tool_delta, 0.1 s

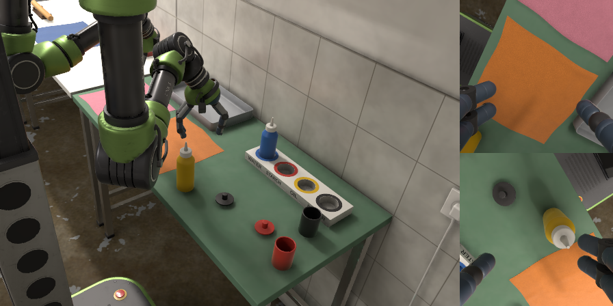R -29 634 951, 1 100 1, -99 1 -13, 79, tips 0 -49 145, 12 48 147, -12 48 147. L -212 623 1229, 0 100 0, 46 0 89, 77, tips 0 48 146, 12 -47 147, -12 -47 147. Base. Camera 845, 5 59 80, 100 -8 0

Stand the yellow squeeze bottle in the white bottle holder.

R490537511499500500501t500499500i500501500m500500500 L500500500500500500501t500500500i500500500m500500500 B500500500
